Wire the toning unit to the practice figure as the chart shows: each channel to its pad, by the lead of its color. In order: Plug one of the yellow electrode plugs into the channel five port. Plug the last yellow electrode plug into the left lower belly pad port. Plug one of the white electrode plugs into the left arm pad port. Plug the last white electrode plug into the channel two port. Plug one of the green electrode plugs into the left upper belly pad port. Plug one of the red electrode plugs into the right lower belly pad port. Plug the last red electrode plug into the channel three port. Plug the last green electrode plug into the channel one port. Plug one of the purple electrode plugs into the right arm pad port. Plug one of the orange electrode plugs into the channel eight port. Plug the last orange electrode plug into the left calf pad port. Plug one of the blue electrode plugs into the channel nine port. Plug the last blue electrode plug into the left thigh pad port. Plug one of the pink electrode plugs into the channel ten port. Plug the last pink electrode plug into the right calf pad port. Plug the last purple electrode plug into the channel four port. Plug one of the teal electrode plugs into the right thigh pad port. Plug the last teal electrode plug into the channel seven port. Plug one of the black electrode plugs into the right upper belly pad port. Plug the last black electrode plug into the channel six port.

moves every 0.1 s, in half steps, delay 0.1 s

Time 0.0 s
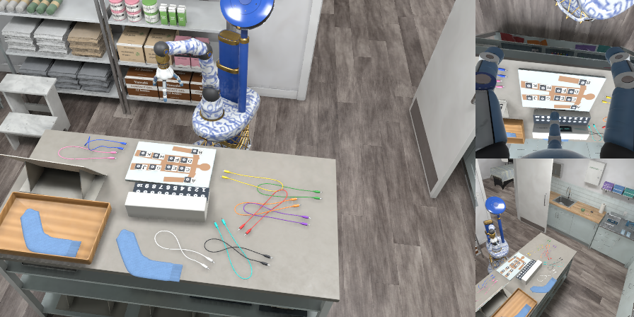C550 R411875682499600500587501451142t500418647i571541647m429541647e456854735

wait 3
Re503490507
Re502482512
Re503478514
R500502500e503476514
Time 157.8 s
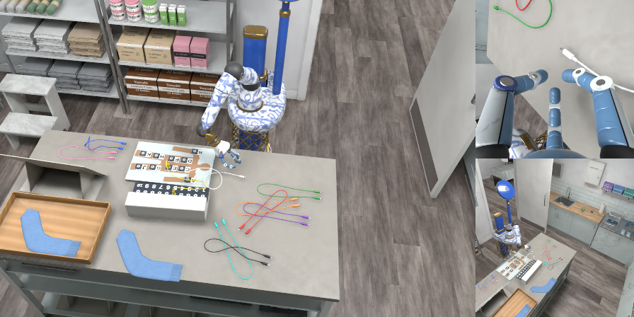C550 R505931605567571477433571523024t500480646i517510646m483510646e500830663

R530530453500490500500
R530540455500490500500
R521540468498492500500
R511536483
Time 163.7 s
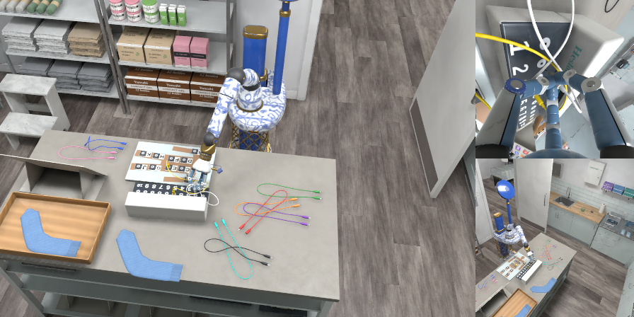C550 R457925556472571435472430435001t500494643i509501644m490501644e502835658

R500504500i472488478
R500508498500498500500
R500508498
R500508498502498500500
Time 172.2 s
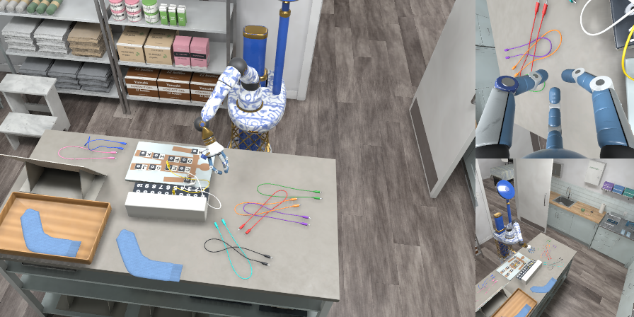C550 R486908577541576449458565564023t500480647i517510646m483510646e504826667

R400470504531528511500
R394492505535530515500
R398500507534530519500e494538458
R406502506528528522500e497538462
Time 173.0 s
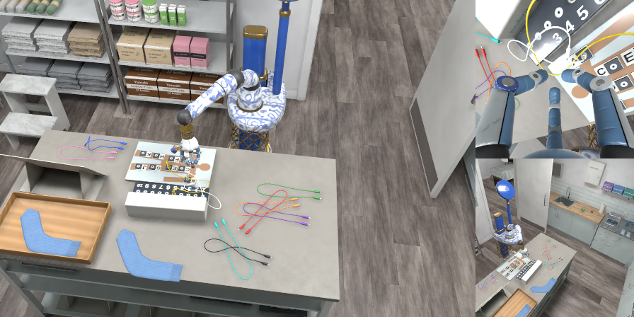C550 R450904580508596472477529593023t500480647i517510646m483510646e501837656

hold
hold
B506501500
B515502500
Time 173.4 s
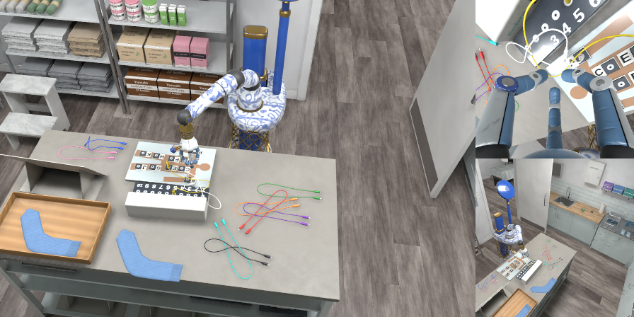C550 R450904579507596471477530593023t500480647i517510646m483510646e501837655

B523502500
B529502500
B530503500
B527503501
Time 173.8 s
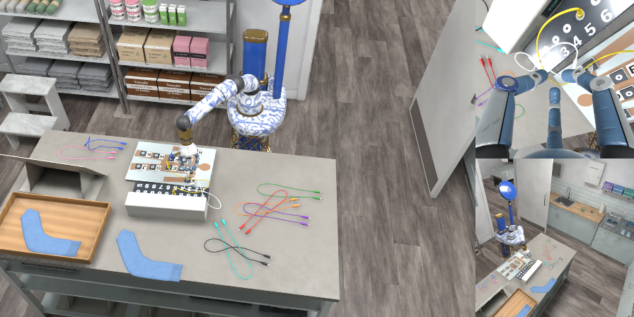C550 R450905567507596472477529593023t500480647i517510646m483510646e501837643

B520502501
B510501500
hold
hold
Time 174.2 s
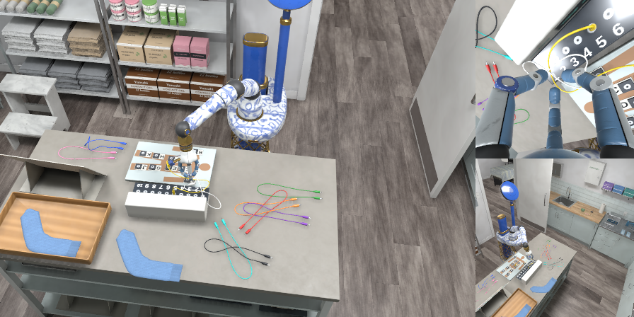C550 R451904561507596472477529593023t500480647i517510646m483510646e501837638

hold
R496508500501474512500t500499499m499501500
R490516505502446524500i501501500
R490516505502438528500t500499500
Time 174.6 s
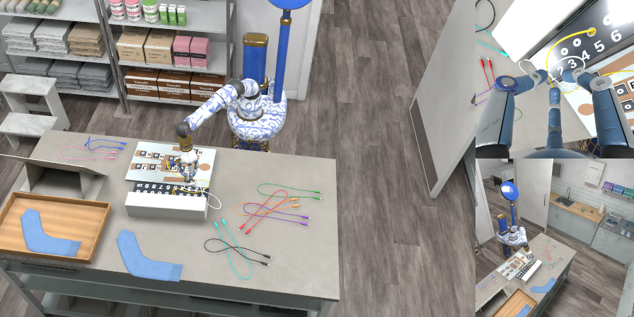C550 R450906562504596474456526586024t500480646i517510646m483510646e501837638

R492514505502438528500
R494512504502436528500
R494512502502436528500
R494512502504438526500
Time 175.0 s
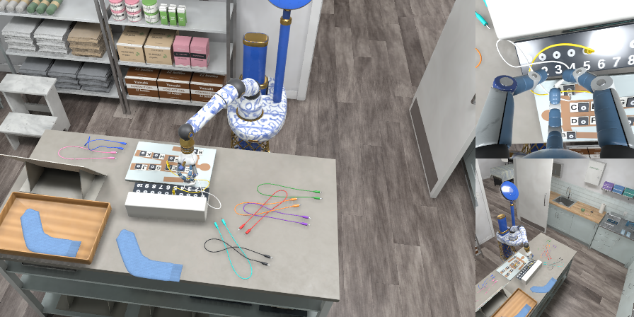C550 R448909563496597476417510554026t500479647i518511646m482511646e502836638

R492512503506438526500
R492512503506436526500
R494510504508436523500
R494510504508436523500
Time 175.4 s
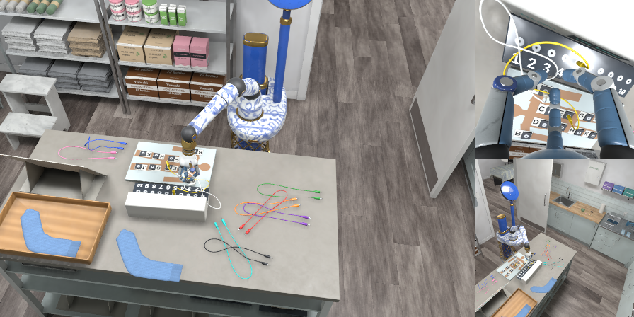C550 R446912563489597477401491508026t500479647i518511646m482511646e502835639

R492512503508436523500
R492512505510438523500
R492514505512438521500
R492514505512436521500
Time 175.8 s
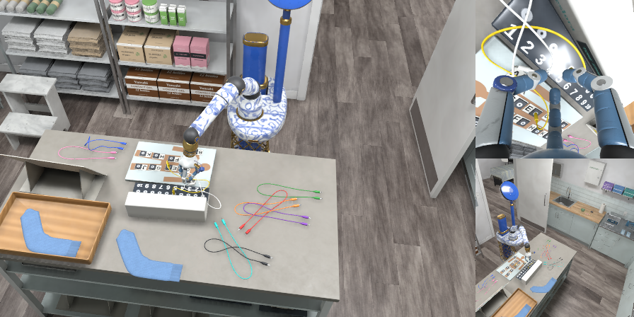C550 R444915564483596478412476459026t500479647i518511646m482511646e501834640

R490516505510440519500
R488520505507456513500
R486524505505476508500
R492516505502490504500
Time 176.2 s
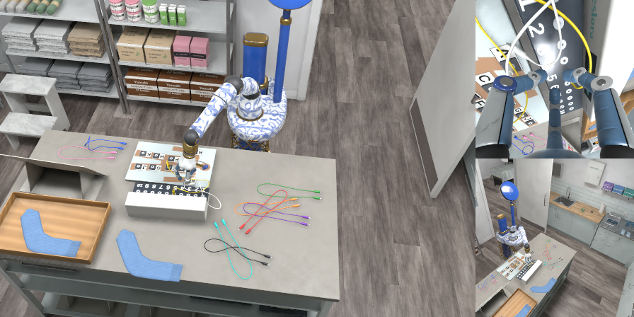C550 R442919565480596478433471432026t500479647i518511646m482511646e500834641

hold
hold
hold
R507520485
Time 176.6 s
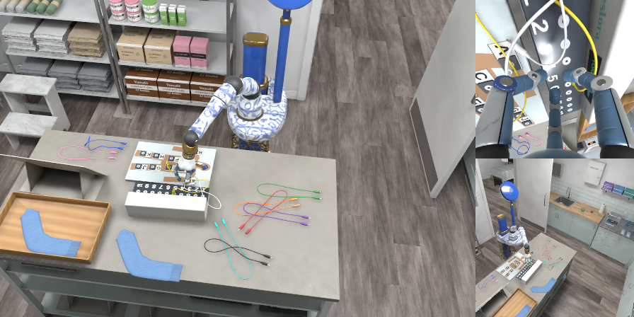C550 R441920565480596478435470430026t500479647i518511646m482511646e499834641

R514538471
R510540473
R505530484
R502516494500500500500
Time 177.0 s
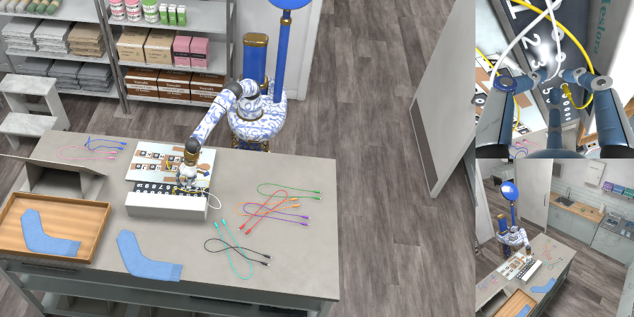C550 R443928560480596478435471430026t500479647i518511646m482511646e499840636

hold
hold
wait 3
R500502500
R500506500
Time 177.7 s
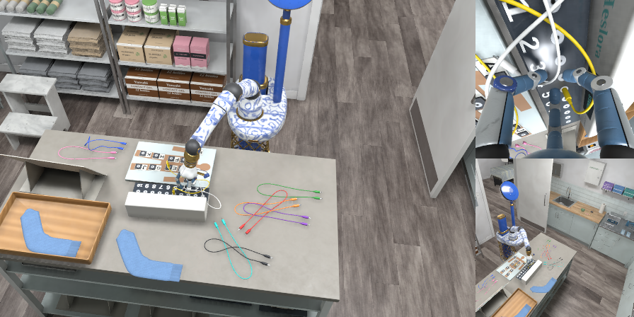C550 R443929560480596478435471430026t500479647i518511646m482511646e499840636

R498508498
R498508498
R500508498
R500506500
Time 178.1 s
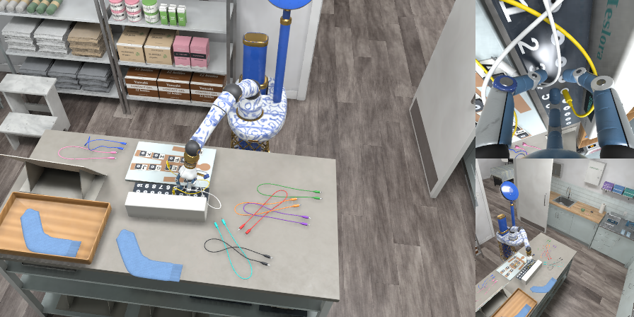C550 R443931560480596478435471430026t500479647i518511646m482511646e498841635

R500504500
hold
hold
hold
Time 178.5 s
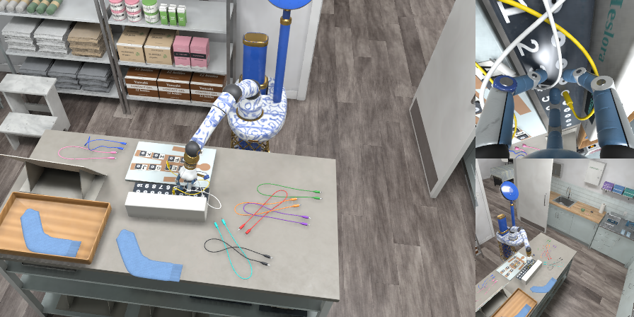C550 R443931560480596478435471430026t500479647i518511646m482511646e498842635

Rt500505500i496498500m504497500
R500500500500502500500
Rt500505500i496498500
Rt500505500i496497500m504498500
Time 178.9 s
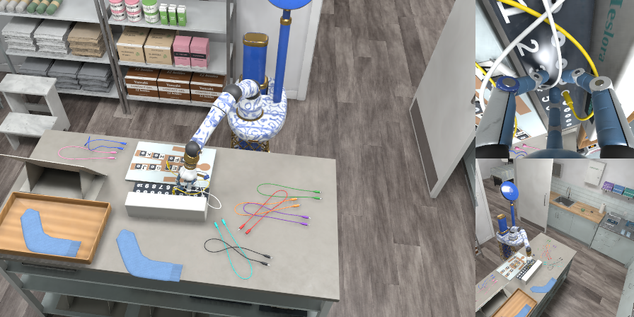C550 R443931559480596479434471430018t500484647i515509647m485508646e498842635

Rt500505500i496497500m504498500
Rt500505500i496497500m504498500
Rt500505500i495497500m504497500
Rt500505500i495498500m504497500
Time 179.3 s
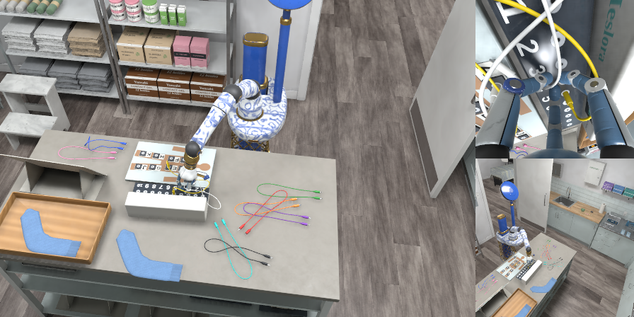C550 R443931559480596479434471430007t500490647i511506647m489506647e498842635

Rt500505500i495497500m504497500
Rt500505500i495497500m505498500
Rt500506499i495497499m505497499
Rt500507499i493496499m506497499
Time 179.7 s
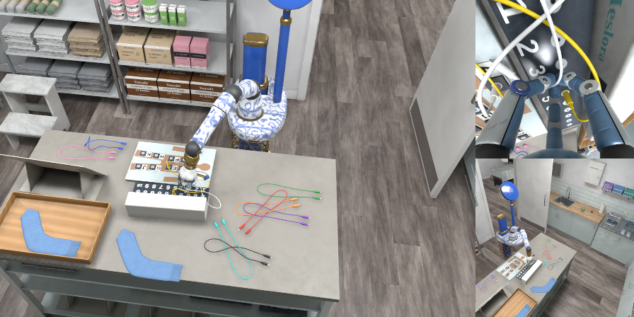C550 R443931559480596479434471430000t500494648i507505648m492504648e498842635

Rm507496499
R500498500t500504498i496497498m504497498
R500492502t500515492i483489489m517490489
R502484504t500524485i472483477m528483478
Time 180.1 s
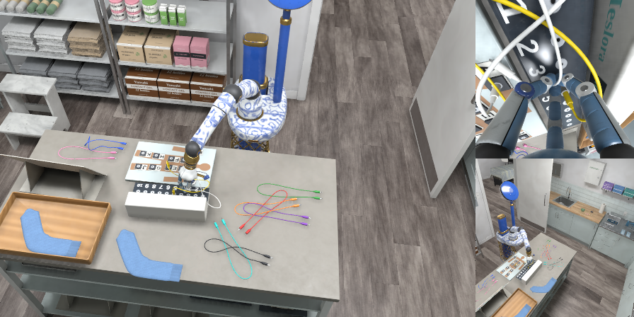C550 R443931560480596479434471430000t500495649i505504649m494504649e498841635

R504474506t500530479i465479468m534480469
R504468506
R504478504i466478468
hold
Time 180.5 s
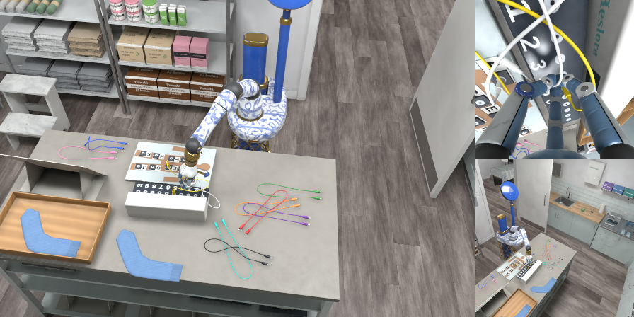C550 R444926561480595478434470431000t500496648i505505649m494505648e500838637

hold
hold
hold
R500470502496500500500
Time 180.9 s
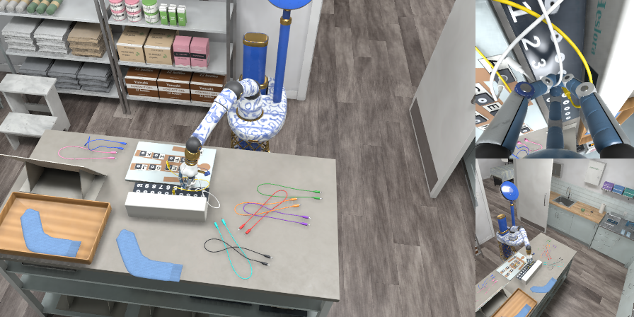C550 R444925561480596479434471430000t500496648i505505649m494505648e500838637

R502438504492500503500
R507420507490502503500
R507414507488502503500
R509414511488500503500
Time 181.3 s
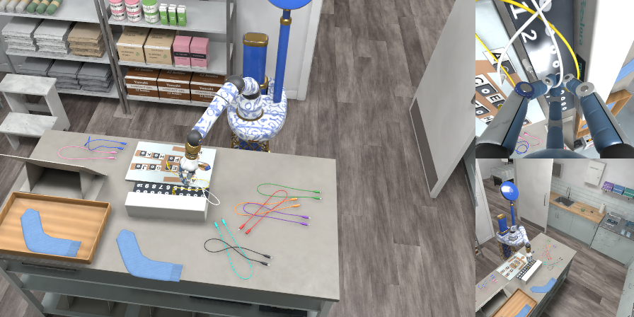C550 R445912562478594473434465433000t500496648i505505649m494505648e503829644

R517414517488498501500
R533428529492496499500
R548446542496494498500
R558470551500492496500
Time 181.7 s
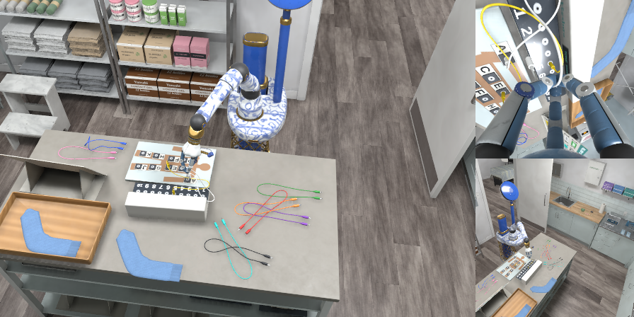C550 R451895567478591465436459435000t500496648i505505649m494505648e508819657

R565488557503492494500
R565500559505490494500
R567504559506488496500
R567504559506488496500
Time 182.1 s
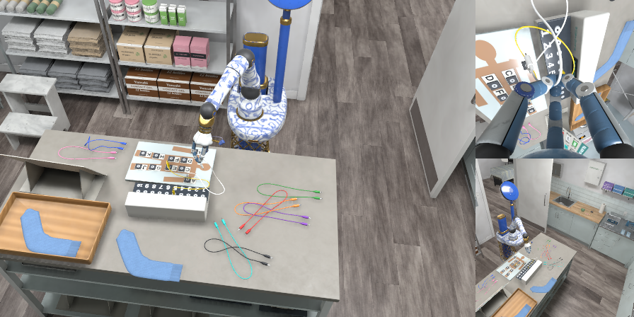C550 R465892579484592464440462430000t500496648i505505649m494505648e514811671

R569504559506486496500
R567506559504484496500
R567506559504484496500
R567508559504484498500
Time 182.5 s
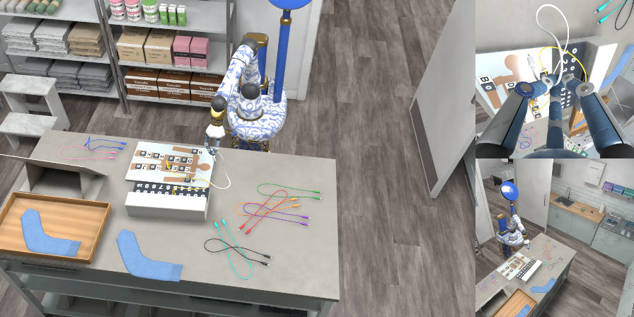C550 R480893592489593464447464423000t500496648i505505649m494505648e518807686

R565510555504484498500
R539506535504490498500
hold
R502502498
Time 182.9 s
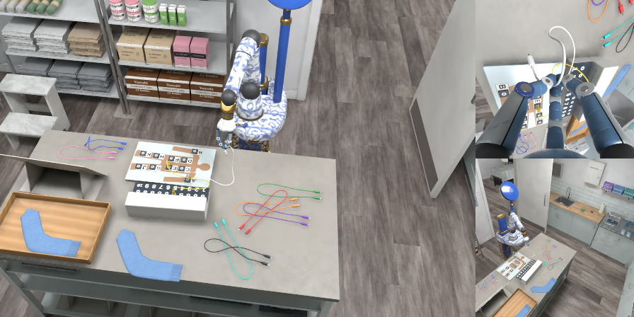C550 R491895602493593465454466418000t500496648i505505649m494505648e519806694

hold
hold
hold
hold
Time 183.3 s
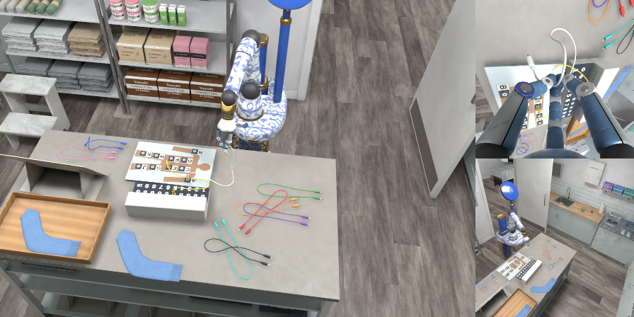C550 R491895601494594466454467418000t500496648i505505649m494505648e519806694

hold
hold
R528518520506490500500
R553540536512482499500
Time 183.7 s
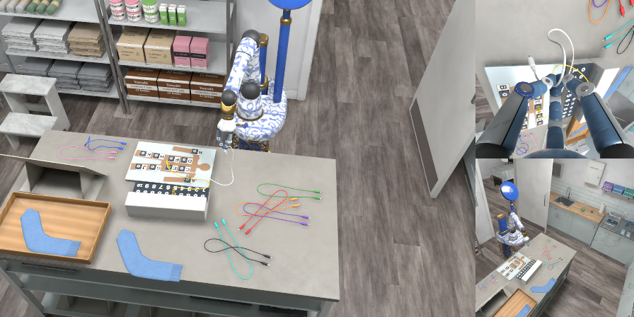C550 R492896602494594466455467417000t500496648i505505649m494505648e520805694

R555558534516480501500
R546570522520480500500
R543576511522480500500
R545576506522482502500
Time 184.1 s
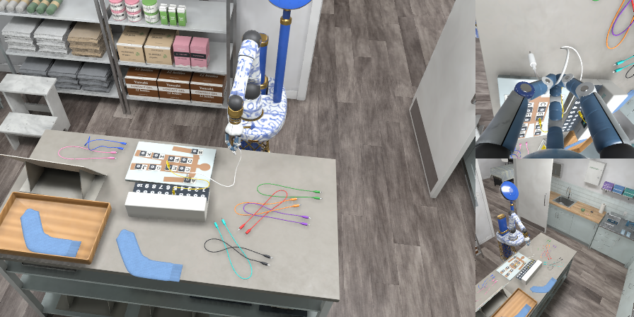C550 R504910608498598478469479407000t500496648i505505649m494505648e520806687

R551570506518482503500
R556566503512486501500
R564562503506492500500
R568558502
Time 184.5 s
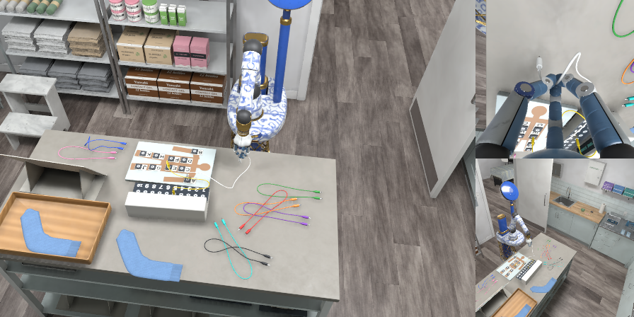C550 R515926610498600490480490402000t500496648i505505649m494505648e523809674

R568556502
R566554501
R558548499
R548538500500500500500
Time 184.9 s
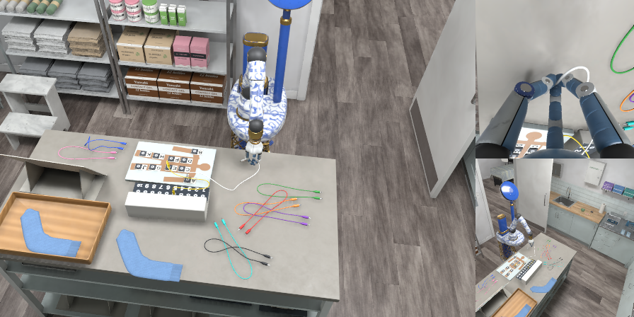C550 R531938609498600491481491402000t500496648i505505649m494505648e528813665

R528520502
hold
hold
R498500500
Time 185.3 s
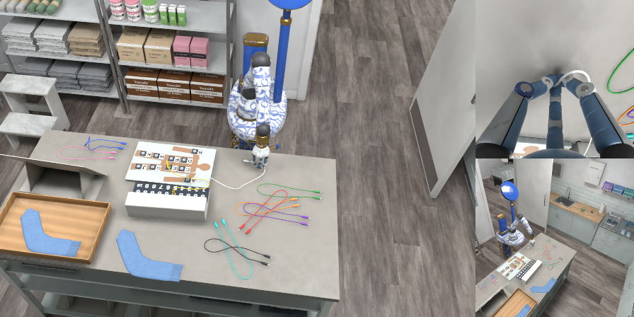C550 R536942610498600491481491402000t500496648i505505649m494505648e531814663

hold
R500500500
Rt500528480
R500500498t500518487i477484479m523485480
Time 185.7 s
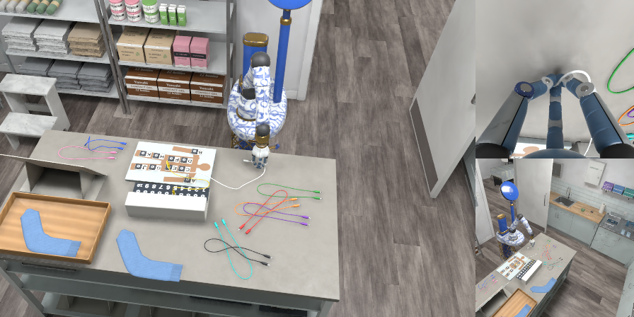C550 R536942609498600491481491402000t500496648i505505649m495505648e531815663

R498500498498500500500t500495496i499497493m502498493
R498500498t500484499i515507498m486507498
Rt500480500i517509499m483510500
Rt500484501
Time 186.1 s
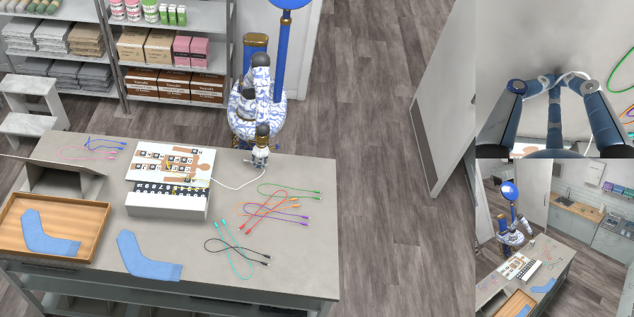C550 R535942609498599490481490402011t500486646i511507645m489506645e531815663

R500498500t500493500i507504501m493504501
R500486500
R500470500
R500446500
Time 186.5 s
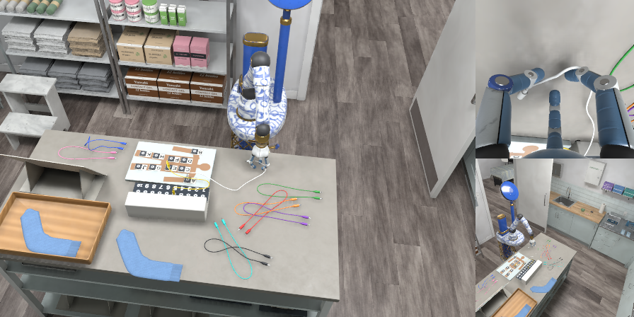C550 R535940609498599490481490402034t500475646i521513646m478513647e530813665

R500428500t500503500i498498500m503499500
R500418500t500505500i496497500m504497500
R500420500
R500450500t500509497i488493495m512493495
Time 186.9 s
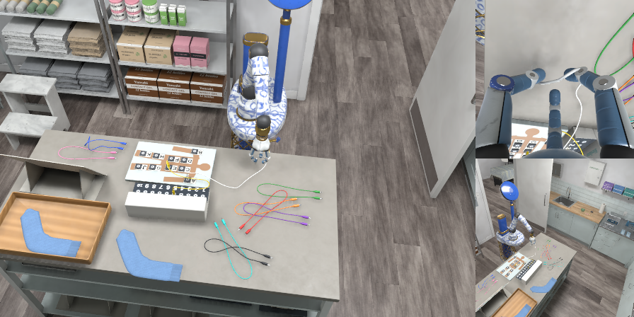C550 R535924609498599489481489402028t500478647i519511647m481511647e527808678

R500484500t500518491i477487486m523487486
Rt500519490i476486484m524486484
Rt500509496i490494494m510494494
Rt500500501i497500500m503500500
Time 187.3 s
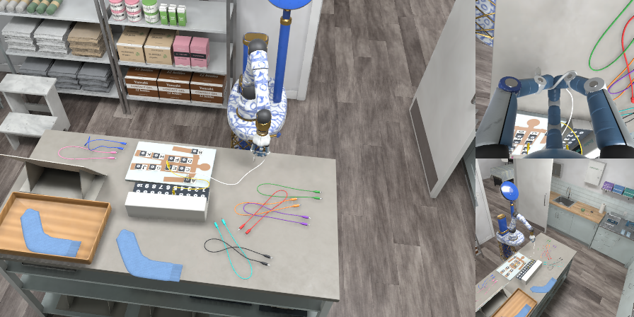C550 R535920609498599490481490402000t500492641i506501639m495501639e527808679

Rt500498502i500502502m500502502
Rt500497502i501502502m498503502
Rt500498502i502502503m498503503
Rt500497502i503502503m497502503
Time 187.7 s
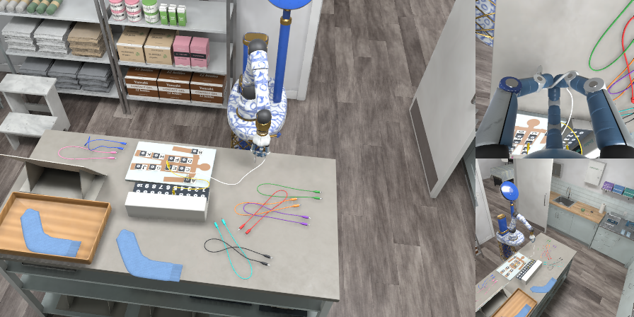C550 R535920609498599490481490402002t500489643i507504642m492504642e527808679

Ri503502502m497502502
Rt500499501
Rt500499501i502501501m499501501
Ri502501501m499501501
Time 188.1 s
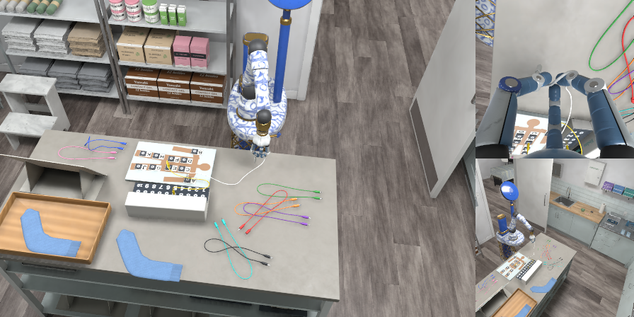C550 R535920609498599490481490402008t500486645i509506645m489506645e527808679

hold
Ri502501501
hold
hold
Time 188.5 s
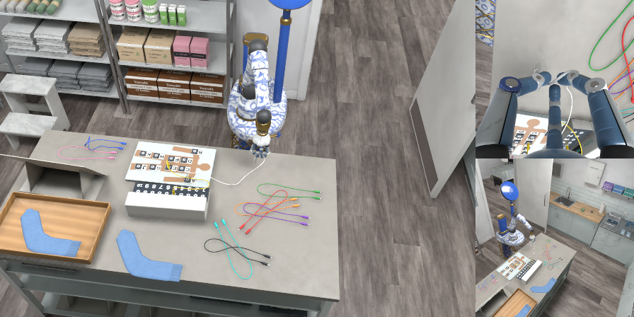C550 R535920609498599490481490402010t500486646i511506645m489507646e527808679

hold
hold
R506524498m499500501
R514550497
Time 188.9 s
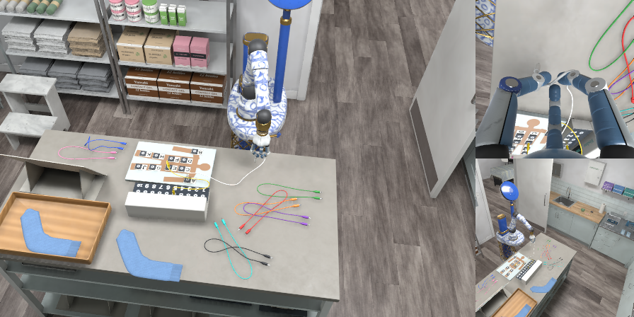C550 R535921609498599490481490402011t500486646i511507646m489507646e527809677

R522560496
R528558496
R532556495
R536556495
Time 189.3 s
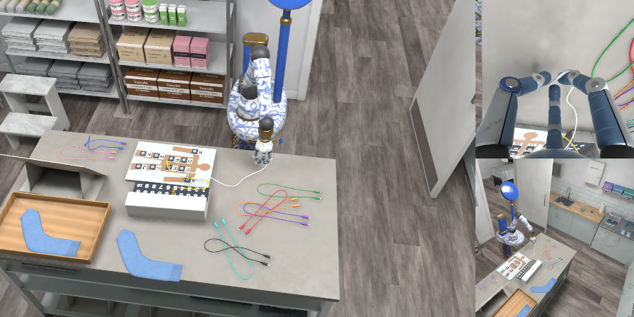C550 R541934608498600490481490402012t500486646i512507646m488507647e532813667

R532548493t500495501i505503501m496503500
R526538494t500485501i513508501m487508500
R516520497t500480500i518510500m483510500
Ri515508500m485509500
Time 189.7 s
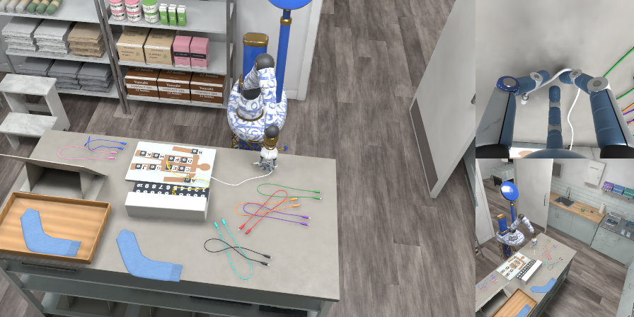C550 R547944607498600490481490402030t500476647i519511646m481511646e536817660

Rm491505500
hold
R500500500
hold
